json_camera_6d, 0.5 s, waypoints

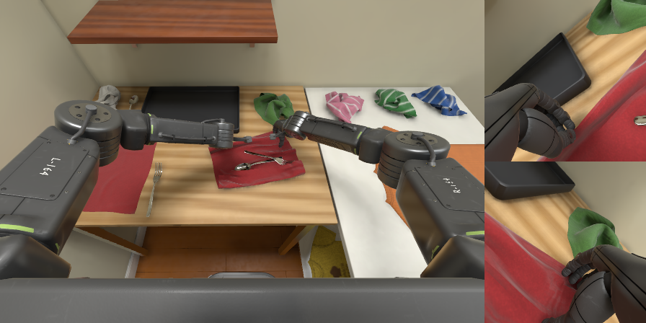R 142 -91 820, -2 54 84, -17 -83 53, 55, tips 13 6 104, 18 75 105, 4 73 104, -11 71 102, -23 72 92. L -61 -65 769, 1 51 86, 17 85 -51, 0, tips 13 -38 102, 17 -49 104, 3 -46 103, -10 -44 102, -23 -45 92. Base. Head 0 57. Camera 1502, 0 -54 -84
{"right": {"position": [0.142, -0.091, 0.820], "rotation": [-0.985, 0.135, -0.105, -0.171, -0.830, 0.531], "gripper": 0.055, "thumb": [0.013, 0.006, 0.104], "index": [0.018, 0.075, 0.105], "middle": [0.004, 0.073, 0.104], "ring": [-0.011, 0.071, 0.102], "little": [-0.023, 0.072, 0.092]}, "left": {"position": [-0.061, -0.065, 0.769], "rotation": [0.985, -0.153, 0.082, 0.174, 0.845, -0.506], "gripper": 0.000, "thumb": [0.013, -0.038, 0.102], "index": [0.017, -0.049, 0.104], "middle": [0.003, -0.046, 0.103], "ring": [-0.010, -0.044, 0.102], "little": [-0.023, -0.045, 0.092]}, "base": [0.000, 0.000, 0.000], "head": [-0.001, 0.999]}

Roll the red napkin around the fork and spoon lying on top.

{"right": {"position": [0.142, -0.088, 0.823], "rotation": [-0.985, 0.134, -0.106, -0.171, -0.825, 0.539], "gripper": 0.016, "thumb": [0.014, 0.030, 0.101], "index": [0.017, 0.056, 0.104], "middle": [0.004, 0.060, 0.104], "ring": [-0.011, 0.059, 0.102], "little": [-0.023, 0.061, 0.092]}, "left": {"position": [-0.060, -0.065, 0.769], "rotation": [0.985, -0.153, 0.082, 0.174, 0.845, -0.506], "gripper": 0.000, "thumb": [0.015, -0.050, 0.096], "index": [0.017, -0.039, 0.101], "middle": [0.003, -0.044, 0.103], "ring": [-0.010, -0.045, 0.102], "little": [-0.023, -0.045, 0.092]}, "base": [0.000, 0.000, 0.001], "head": [-0.001, 0.998]}
